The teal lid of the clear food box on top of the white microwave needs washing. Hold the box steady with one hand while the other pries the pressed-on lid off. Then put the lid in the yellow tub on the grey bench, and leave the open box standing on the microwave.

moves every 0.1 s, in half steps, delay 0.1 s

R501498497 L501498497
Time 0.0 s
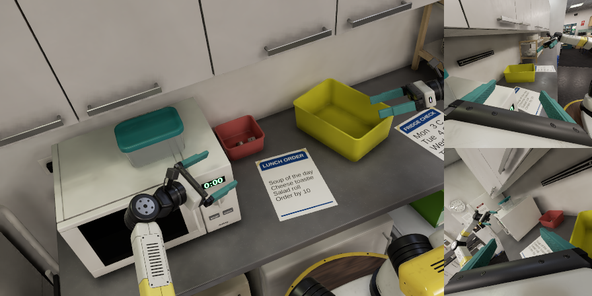C544 R586708482403522499507534594110e680720404 L469708435565528570562533429110e453718309

Re491482494
Re476454480
R501500497e465438473 L501500497
Re459434475
Re452434479
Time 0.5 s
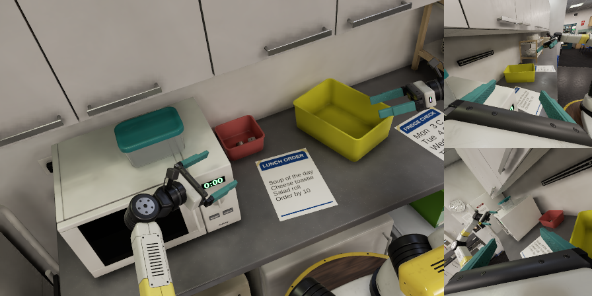C544 R587708482403522499507534594110e676711400 L469708435565528570562532429110e453718309

Re447436483
Re442438486
Re438440491
Re436444495
Re432446500
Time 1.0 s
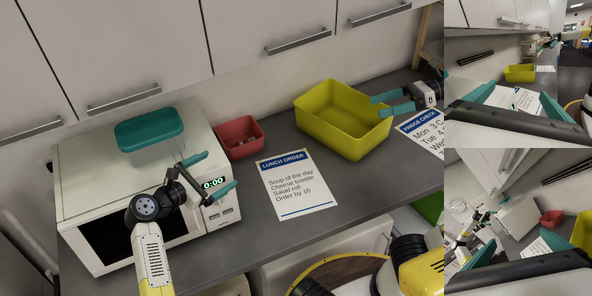C544 R586708482403522499507534594110e661694395 L469708435565528570562532429110e453718309

Re428450505
Re428456508
Re429460512
Re431466516
Re439474517
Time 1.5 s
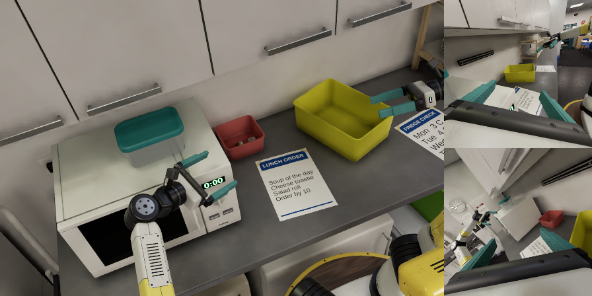C544 R587708482403523499507534594110e642681396 L469708435565528570562532429110e453718309

R492500496e454482514 L499496498501500502460
R474498494503496501500 L494492499500498507460
R449498489504494499500 L487488499498496511460
R422498485507492500500 L480484499495494518500
R404500483507490500500 L474480501496492522460
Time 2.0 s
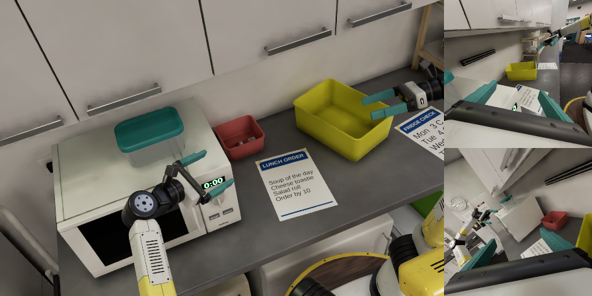C544 R578708481403523497504532595110e629675399 L467706435562533571562536430093e455716310

R399500484507490500500e430482504 L472476502497492524460
R401498483507490500500 L472476502497492524470
R398496482509490499500 L470478501497492524500
R403498482510490500500 L472478502497492524500
R402498480508490502500e447494500 L472476502497492524500
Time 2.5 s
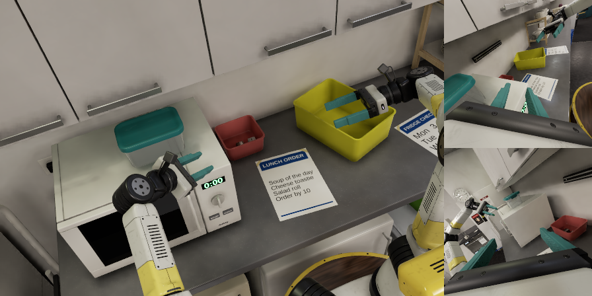C544 R550708477404524489495524597110e611671399 L458701436547548574558547433040e461705313

R403496482507492500500e426494502 L474476501497492524500
R399498484507492500500e426496505 L471476500496492522500
R400496481508490502500e431500506 L472476502496490522500
R404498483508490502500e431502506 L472478502497490524500
R404498483509490499500e428506505 L472478502497492524500
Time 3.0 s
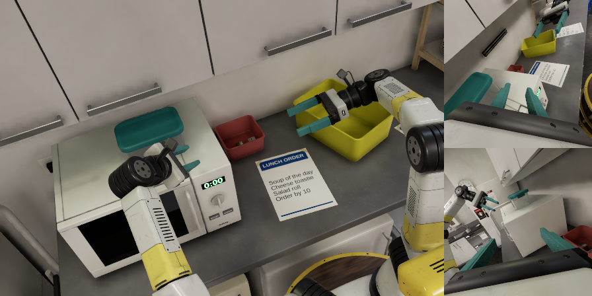C544 R521707473405525481485517597110e595670400 L450694437529559575552557436040e468697318

R401498483509490499500e428508505 L473478504497492524500
R401498483508490502500e428512505 L476480507495492525500
R402498484508492502500e427514506 L475482510495492525500
R403498486508492502500 L476484511496492522500
R402498487507490500500 L477484513496492522500
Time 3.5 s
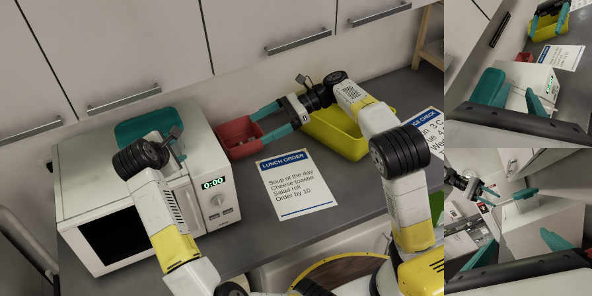C544 R493707470407528475476509597110e575673402 L442689439510566575542565437040e474690323

R403498493507490500500 L479486515497492524500
R402500502508492502500e424532523 L478490517497492524500e517484518
R403500511507494503500e421540530 L480492521497492524500e515484519
R405500521506494501500e424548542 L483494524497492524500
R415502531506494501500 L484494523496492522500
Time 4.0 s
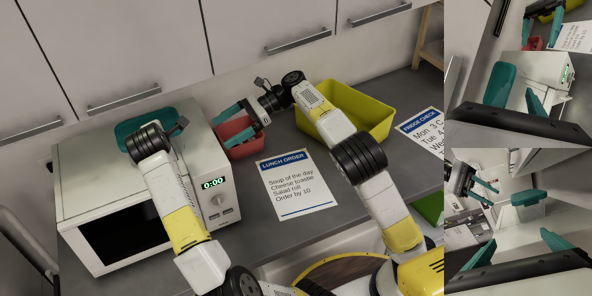C544 R465708471410530468468503595110e556681407 L435687445489568572532571437040e479685328

R430502536504496502500 L487496521496492519500
R447500536 L491498518499494516500
R464498529501500502500 L495500513499496513500
R479498522 L497500507498496508500
R492500510501500502500 L502498503501498504500
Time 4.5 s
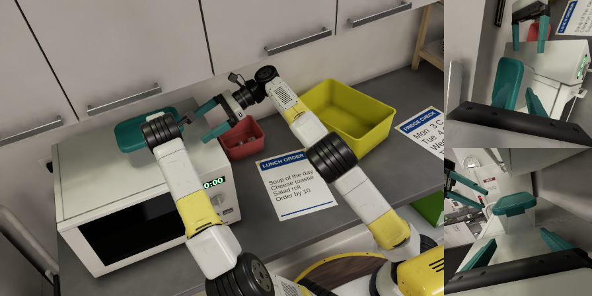C544 R449709480411531466464501593110e543693421 L431687450475567570524574437040e484681332

hold
hold
hold
hold
hold
R506496498 L507498495
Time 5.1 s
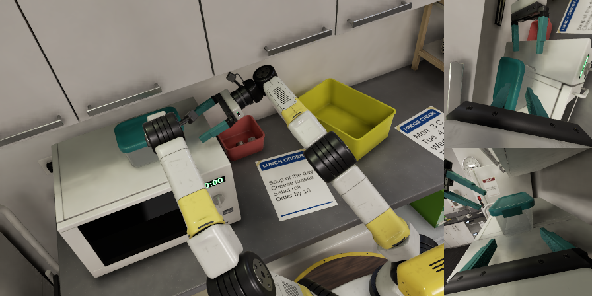C544 R448709481411531466464500593110e543694423 L431687451474567570524575438040e485680333

R508494497
L506496498
hold
hold
R501500497
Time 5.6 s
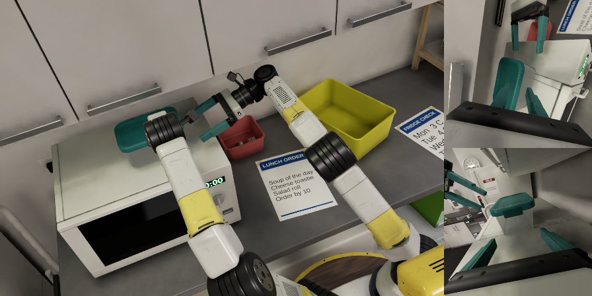C544 R448708481411531466464500593110e543694422 L431687450474567570524574438040e485680332

R488506493 L503502501
R475512488e479514497 L502506503
R464514483e475518495 L500508507
R460514481e478516496 L498510511
R459510482e480516499 L499512513
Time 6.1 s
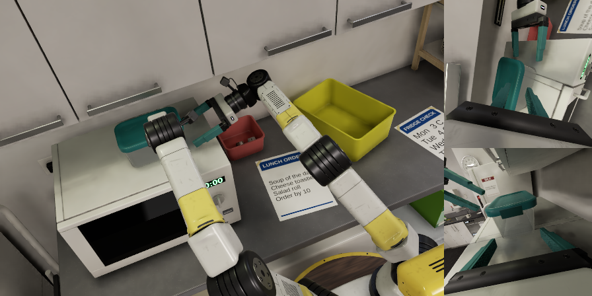C544 R441711478411531466464500593110e540696421 L431688452474567570524574438040e485680333

R459504482e480518499 L499512513
R463500482e481516501 L500510510
R467498484e484516501 L500508507
R477498487 L501506504
R482500488 L502504503
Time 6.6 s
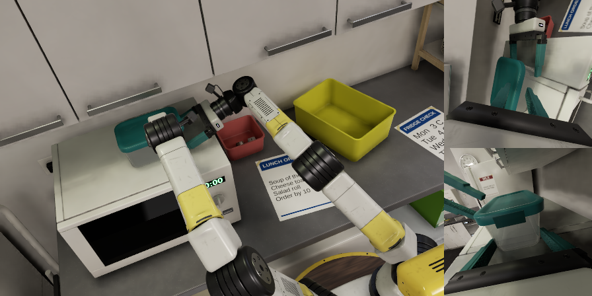C544 R430712474411531466464500593110e535700421 L429692455474567570524574438040e485680335

R491498494 L504500502
hold
hold
hold
R503498498500500500492 L502504503
L498508508
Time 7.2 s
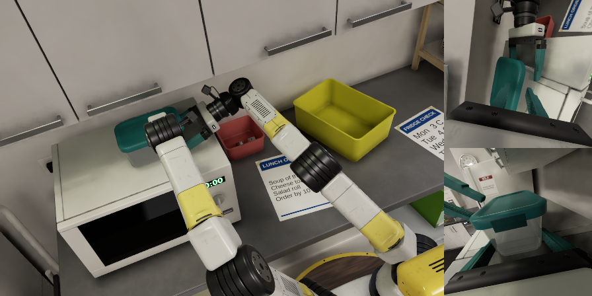C544 R428713473411531466464500593110e534701421 L429692456474567570524574438040e485680336

L500508510
L502504506
L503502501
hold
R505498497500500500492 L503498498
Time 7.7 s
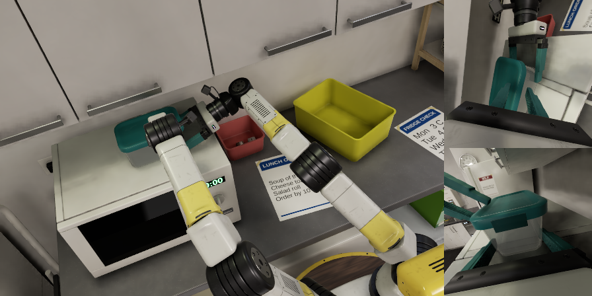C544 R428713473411531466464500593107e534701421 L428694458474567570524574438040e485679337

hold
hold
R504498499
hold
hold
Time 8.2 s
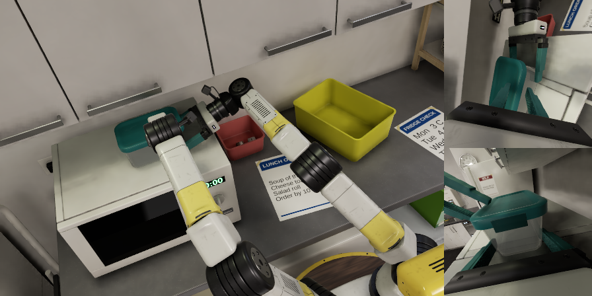C544 R428713473411531466464500593107e534700421 L428694458474567570524574438040e485679337

L503498498500500500492
hold
R503498498 L506498498
hold
L503498498500500500492
hold
L503498498500500500492
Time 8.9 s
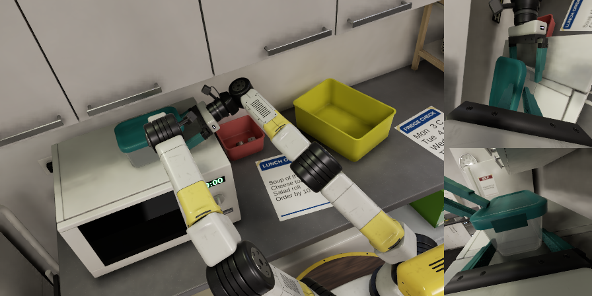C544 R428713473411531466464500593107e534701421 L428694458474567570524574438024e485679337

hold
L506498498500500500492
hold
L505502497501500502500
R503500498 L503506498507500503500
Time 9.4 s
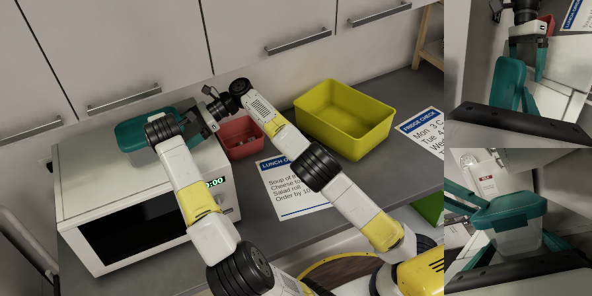C544 R428713473411531466464500593107e534701421 L428694458474567570524574437019e485679338

R503502498 L504506499509500503500
L504506499507500503500
L504500499504500502500
L504494499e493504500
L503484498
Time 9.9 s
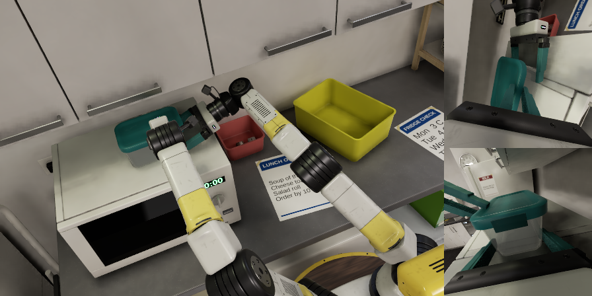C544 R428713473411531466464500593107e534701421 L428694458472562573522578442019e484680334

L503472498500502500500
R504502499 L505460497499502498500
R504502502 L505456497496500498500
L503470498
L503484498497500499500
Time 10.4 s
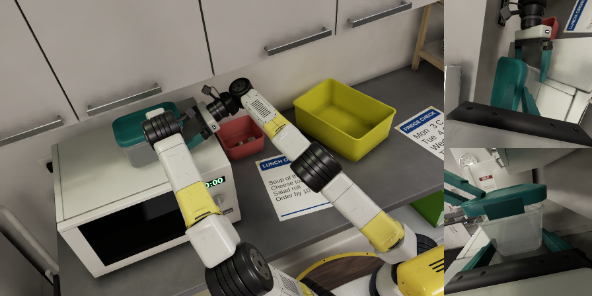C544 R428713473411531466464500593107e534701421 L428687458474565572523576440019e485679338

hold
hold
hold
hold
R503498498499500503510 L509498492
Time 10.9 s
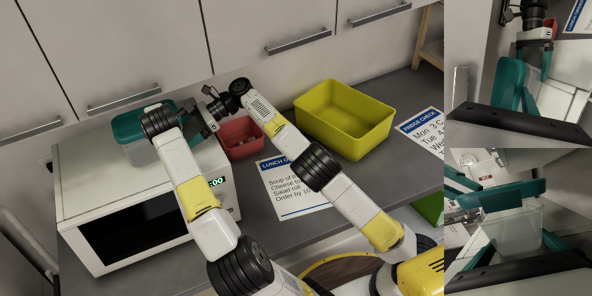C544 R428713473411531466464500593107e534701421 L428686458474566571523575438019e485678340

L512498482501502502500
R503498498500500500500 L514496474501504502500
L516496470500506500500
L518496466499506498500
R506498498 L518494463500506500500
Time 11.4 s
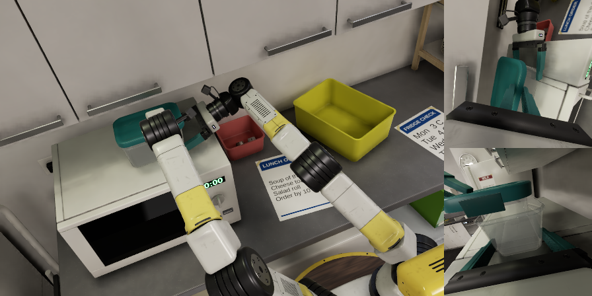C544 R428713473411531466464500593110e534701421 L430685453476565572521576438019e484680335

R517498503 L521494459500506500500e486518466
R530496509 L522496458500508500500
R546498514 L523496455500508500500
R558498518 L524494454500508500500
R572488516503498501500e523480499 L525492451500508500500
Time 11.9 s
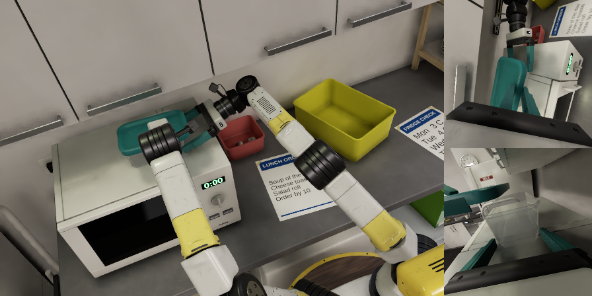C544 R435713476411531466464500593110e536698421 L435684441480565573517576437019e482684324

R583482508507496500500e527474494 L525494449500510500500
R595480493514494500500e537464480 L530496445500512500500
R603486481520492501500e545456470 L536494446502514499500
R606490471523490501500e548454465 L547496448502518499500
R607494468527488501500e551458465 L557500456499524498500
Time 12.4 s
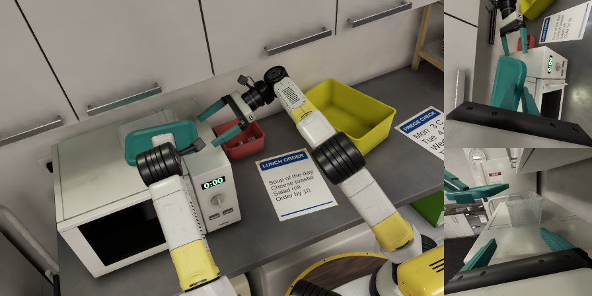C544 R460709475412534466460488591110e546689416 L443683427489565575510576436019e480691313

R607494473530486501500e553464471 L565504470499528498500
R606494481533484502500e551470479 L569508487500530500500
R603496491534484501500e549474486 L570510503500532500500
R599496493536484500500e548478489 L568512514500532500500
R594496496534484501500e545482491 L569512526502532499500
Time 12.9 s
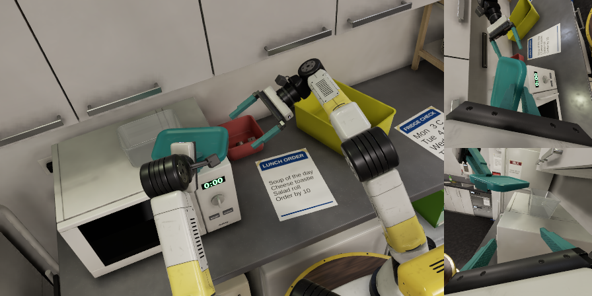C544 R488708470416542466450462578110e562678407 L460685423510565575492576435019e475698308

R592494500534484501500e544484494 L567512531502532499500
R590494501534484501500e551484497 L567514534502532499500
R589494502534484501500e567484498 L567514534502532499500
R587496503534484501500e568486497 L566514533500532500500
R587496503534484501500e559490494 L566516533500532500500
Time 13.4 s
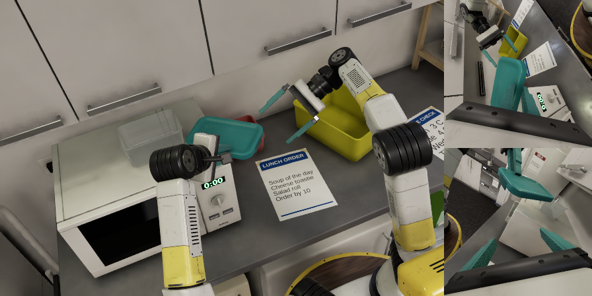C544 R512707470420552470441440553110e578673404 L478690432533564569474577441019e465700315

R585494505534484501500 L566516533502530499500
R585494505533484502500 L566514533502530499500e470502552
R587494506533484502500 L566514533502530499500e470502559
R585494505534484503500 L564514534502532499500e474500561
R584494503536484502500 L563514532503532501500e478498563
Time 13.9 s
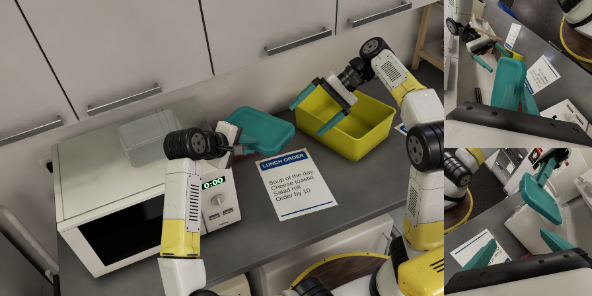C544 R535706472423559476436426522110e595670401 L495694442552564556458577452019e457700329

R584494503533486502500 L565514531503530501500e480500567
R574494502530488501500 L565514531502530499500e482500570
R564494502524490500500 L563514532502530499500e486500575
R549496501519492499500 L562514530500530500500e489500580
R533498499513494501500 L559516530500530500500
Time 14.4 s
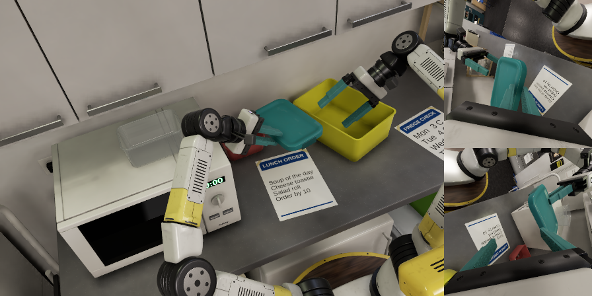C544 R554704474424564485437423493110e622673399 L512699451567563539446577467019e453700348

R517498496506496501500 L562516530502532499500
L561514529502530499500
L551512525502526499500
L544510521502522499500
L533508513502518499500e502512557
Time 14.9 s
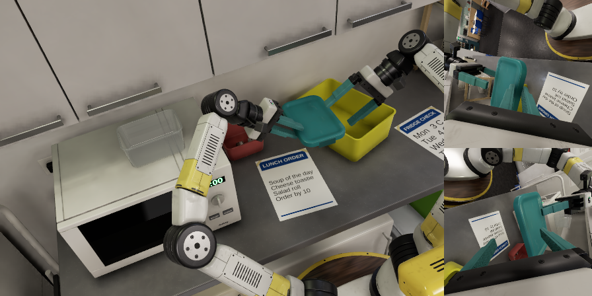C544 R557704474425564486437423488110e626674398 L528703459576563519440578483019e453700370

R502500496 L524506510502512499500e501510540
L512502504e500506522
hold
hold
hold
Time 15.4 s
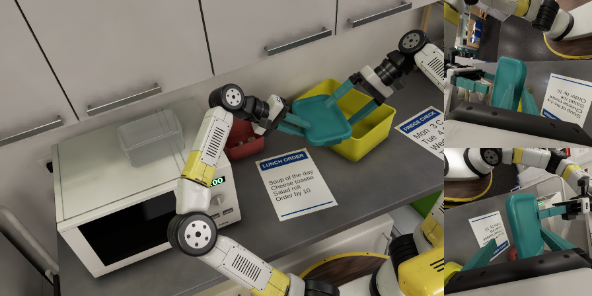C544 R558704474425564486437423488110e626674398 L532704461577562514439578488019e453702378

hold
hold
R499498496 L499498498
R498500494 L496498498
R498500494
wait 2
R502498496502500499460
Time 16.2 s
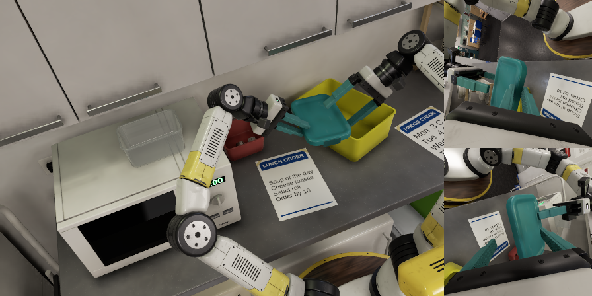C544 R557704474425564486437423488110e627675398 L531704461577562514439578488019e453702378

R502498496501500497460
R502498496499500498460
hold
R502498496500500500460
R502498496500500500460
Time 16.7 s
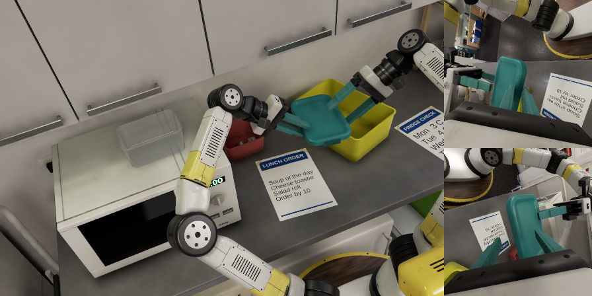C544 R557704474425565485436424488074e626674398 L532704461577562514439578488019e453702378

R499500496500500500460
R499500496500500500467
hold
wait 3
R501498497500500500490 L501500497500500500540
L501500497500500500540
